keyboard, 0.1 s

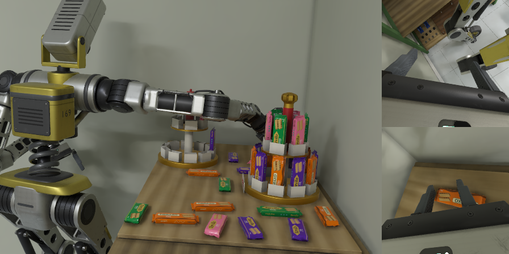R 374 382 1553, 68 64 35, 34 15 -93, 46. L -471 544 1565, 57 78 -25, -71 32 -62, 110. Base. Camera 1292, 1 20 98, 100 -4 0

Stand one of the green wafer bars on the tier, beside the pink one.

R> a16 r12 s2 k1 j1
